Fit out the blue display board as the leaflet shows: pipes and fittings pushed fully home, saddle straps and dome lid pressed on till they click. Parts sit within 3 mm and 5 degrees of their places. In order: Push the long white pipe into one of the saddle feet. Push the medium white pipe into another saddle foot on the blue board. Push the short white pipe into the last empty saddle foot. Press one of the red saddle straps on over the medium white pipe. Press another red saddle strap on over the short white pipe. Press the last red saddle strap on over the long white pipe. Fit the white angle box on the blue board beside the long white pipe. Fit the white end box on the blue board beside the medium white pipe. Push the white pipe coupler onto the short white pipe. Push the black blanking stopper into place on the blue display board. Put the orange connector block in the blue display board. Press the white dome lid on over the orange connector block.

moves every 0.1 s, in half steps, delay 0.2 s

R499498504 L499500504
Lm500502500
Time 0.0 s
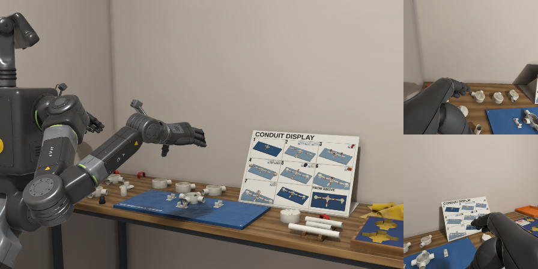C508 R483556612505566575590464526096t515488623i521606624m504606625r487607622l472604602e406572527 L390558735569567472461502408096t515512623i521394624m504394625r487393622l472396602e326594692

Li498500500m500519499r500511501l500502501
L499500502i496500500m500544485r500542494l502524507
R499498502 Li495500500m502555462r502564467l506554496
Lm502542456r503552448l507561468
Li498500500m502518468r502524456l504538454
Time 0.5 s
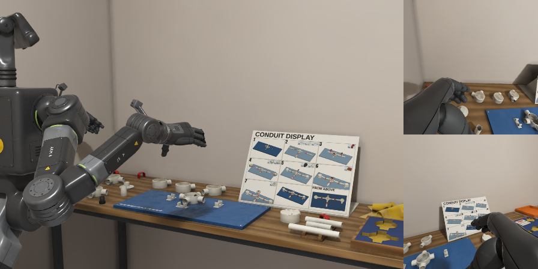C508 R483556612505565575590464526096t515488623i521606624m504606625r487607622l472604602e406572527 L390558735569567472461502408081t515512623i517394624m504438610r488436614l474422609e326594692

Ll502512463
Lm500501494r500500495l500500483
Lm500500496r500499495l501500494
Rm500498500 Lr500499496
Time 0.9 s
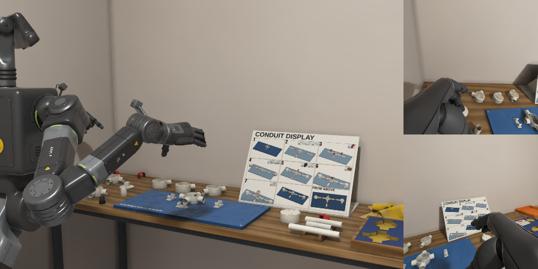C508 R483556612505565575590464526096t515488623i521606624m504606625r487607622l472604602e406572527 L390558735569567472461502408072t515512623i516395624m506456578r490460571l478461563e326594692

Ri498500500m500481499r500489501l500498501
Ri496500500m500456485r500458494l502476507
Ri495500500m502444462r502436467l506446496
Rm502458456r503449447l507439468
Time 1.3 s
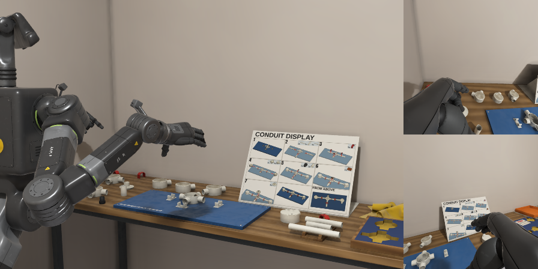C508 R483556612505565575590464526096t515488623i520606624m504595625r487600622l472603603e406572527 L390558735569567472461502408072t515512623i516395624m506456575r490460567l479461559e326594692

Ri498500500m502482468r502476456l504462454
Rl502488463
Rm500499494l500500483
Rm500500496r500501495l501500494
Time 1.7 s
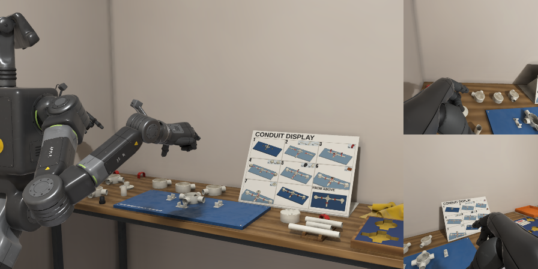C508 R483556612505565575590464526071t515488623i516604624m506544580r490540572l478538570e406572527 L390558735569567472461502408072t515512623i516395624m506456575r490460567l479461559e326594692

Rr500500498 B502498496
Rr500500498 B506493484
Rr500500499 B512487469
B518480456
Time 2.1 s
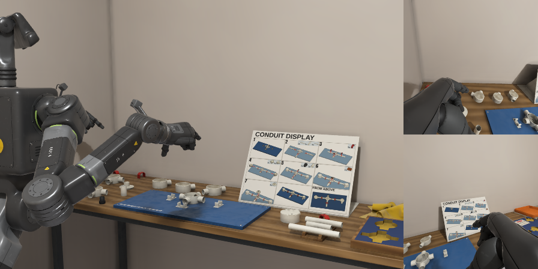C508 R483555610506565575590464524072t515488623i516605624m506544575r490540568l479539560e406572526 L393558734569567471459502409072t515512623i516395624m506456575r490460567l479461559e330594692

B523474444
Rr500500499 B526471436
B527469431
B527468431
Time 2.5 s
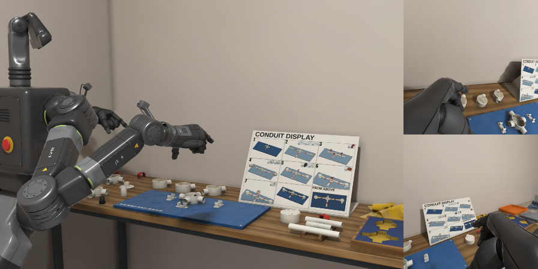C508 R493555595516566574593464511072t515488623i516605624m506544575r490540567l479539559e405572522 L421558731564567462447502415072t515512623i516395624m506456575r490460567l479461559e347594697

B526470433
B524473438
B520476447
B516482460
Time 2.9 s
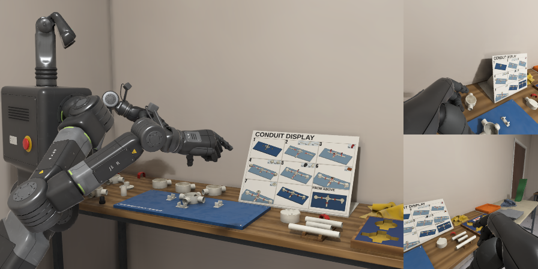C508 R504556566533565568593464490072t515488623i516605624m506544575r490540566l479539559e400572516 L465558714553567448429502430072t515512623i516395624m506456575r490460567l479461559e390594698

B511489474
B505495489
hold
hold
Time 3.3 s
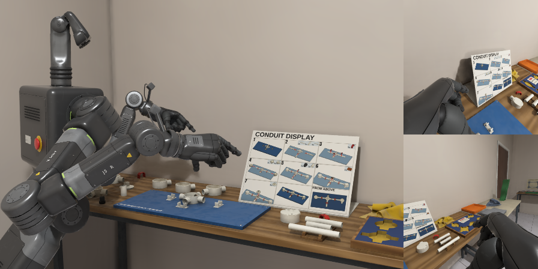C508 R507556554539566565592464482072t515488623i516605624m506544575r490540566l479539559e399572513 L481558706548567444423502436072t515512623i516395624m506456575r490460567l479461559e404594697

hold
hold
hold
hold
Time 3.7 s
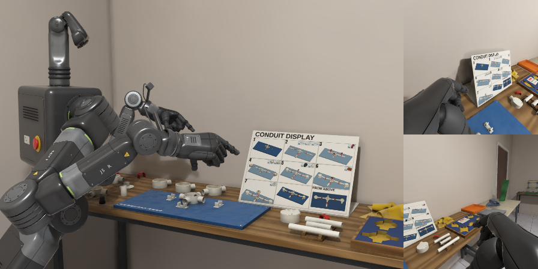C508 R506556554539565565592464482072t515488623i516605624m506544575r490540566l479539559e399572513 L480558706549567444423502436072t515512623i516395624m506456575r490460567l479461559e404594697

hold
hold
R507502506496498499500t500505501i500496501e510508501 L495504511499498502500t500495501i500504501e491502510
R514508510492496498500t500510501i500490501e522516502 L488508521501494504500t500490501i500510501e479502523
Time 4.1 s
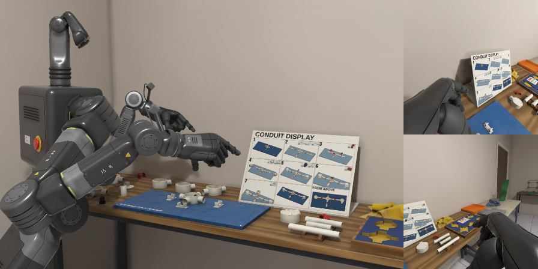C508 R506556554539565565592464482072t515488623i516605624m506544575r490540566l479539559e399572513 L480558706549567444423502436072t515512623i516395624m506456575r490460567l479461559e404594697

R524514519487494496500t500512501i500489501e537522502 L474516538502488509500t500488501i500511501e459502542
R532520526481492495500t500513500i500487500e545516494 L464522554501482511500t500487500i500513500e439500562
R543526533473490492500t500512500i500487500 L454528568502478513500t500488500i500513500e426496570
R552534538469488491500t500513500i500487500 L445532576503474518500t500487500i500513500e430496555
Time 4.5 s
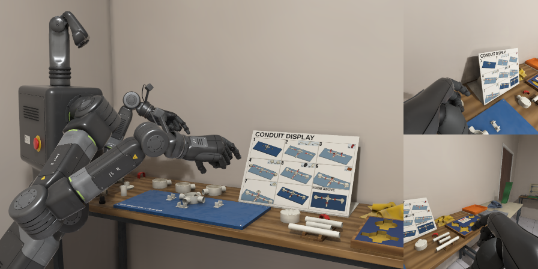C508 R510558557538569561591461488055t515499624i516594625m506544575r490540566l479539559e404575514 L476561712549570448428499431056t515501624i516406625m506456575r490460567l479461559e399595702

R561538542470486489500t500514500i500487500 L441534581503472518500t500492500i500507500m500500499r500500499
R566544546468486489500t500512500i500488500 L443534584503474518500t501480498i501519498m500500497r500500497l500499498
R570546547467486491500t500510500i500490500 L443536584503474520500t500498500i500501500m500501500r500500499l500500501
R571546549467486491500t500507500i500496500 L441536583503472520500t500491499i500510499m500500499r500500499l500500499
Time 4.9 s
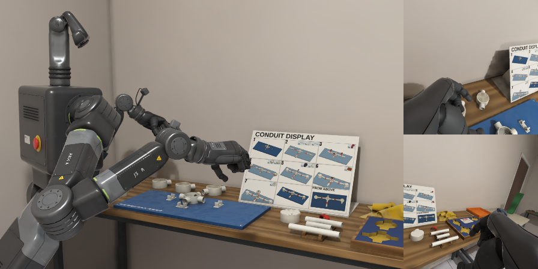C508 R522567564538579549589454506031t515515624i516578625m506544575r490540566l479539559e417575510 L464568729550577459443494418035t515488624i516419625m506456574r490460566l479461559e384594713

R569548549468486489500t500502500i499497500 L441536583503472518500t499507501i499492501m500500501r500500501l500500501
R569550549466486488500t500502500 L440536585503472520500m500500501
R571548549466486488500t500505499i500493499m500500499r500500499 L442536585505472520500
R571548549468486489500t500501500i500499500e593470508 L443536584505472518500
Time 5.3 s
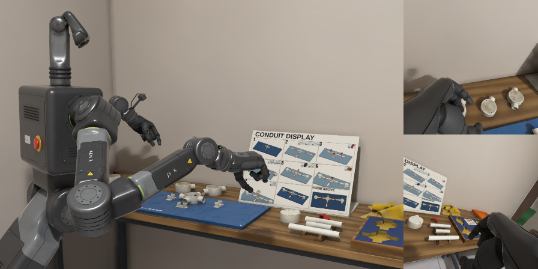C508 R537578574539586532583452528020t515522624i515571625m506544575r490540566l479539559e435572508 L451576747546584471462489408026t515482624i515425625m506456573r490460565l479461559e374594718

R569548549469486491500t500506499i500494499 L443536582503472518500
R569550551469486491500t500499500i500502500m500500501 L441536581503472520500
R567548548468486489500 L443534582505472518500
R566546546468486489500i500503501 L446534580505472518500
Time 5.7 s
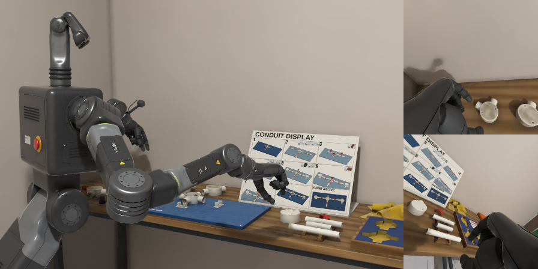C508 R555591585543589513574457551013t515527624i515567625m506544574r490540566l479539559e461563511 L436586768537592484487487402033t515486625i515420625m506457574r490460566l478461559e364591722

R565546543470488489500e566512554 L444534580503472518500
R565546543470488489500e554536565 L441536581503472518500
R560544544470486489500 L441536581505472518500
R556540543470484489500 L443536584505472520500
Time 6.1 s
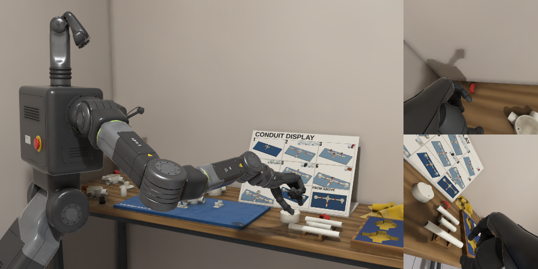C508 R568600592549587498567464565017t515524624i515570626m506544575r490540566l479539559e474562518 L425593784528596492507489401033t515486625i515420625m506457574r490460566l478461559e361589725

R545534538474486490500 L443534582505472518500
R535526531479490492500 L443534582505472518500
R523518521485492494500 L444534580505472518500
R515510513491494495500 L445534578505474518500
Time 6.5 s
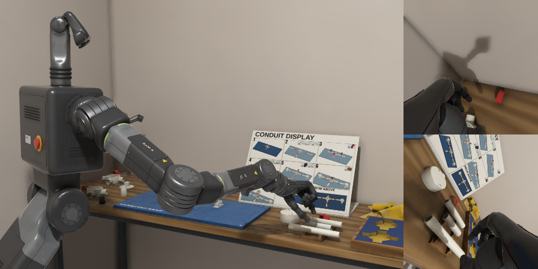C508 R581609601556581483557477579018t515524624i515570626m506544575r490540566l479539559e484570535 L410602805513599500532496405033t515486625i515420625m506457574r490460566l478461559e360584730

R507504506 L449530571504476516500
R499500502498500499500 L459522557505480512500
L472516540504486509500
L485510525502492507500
